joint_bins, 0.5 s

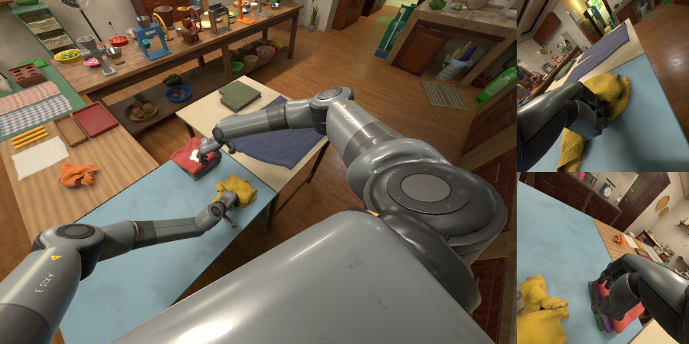R joints 66 43 -87 78 107 -28 -37, 624 -59 177, 3 6 -100, 37 93 7, 33, tips 17 22 123, 26 72 124, 6 72 124, -15 72 121. L joints 57 21 -120 70 -29 -26 125, 456 -76 18, 9 -10 -99, -71 69 -14, 0, tips 16 -45 120, 25 -58 124, 6 -58 123, -13 -56 121. Torso joints 816. Base. Camera 113 -33 798, 49 -25 -83, -46 -89 0

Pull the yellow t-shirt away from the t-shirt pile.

128 128 128 128 128 128 128 89 128 128 128 128 128 128 128 128 128 128 128 128 130 135 126 141 129 122 126 0 128 127 127 128 130 128 128 128 128 128 129 128 128 128 128 128
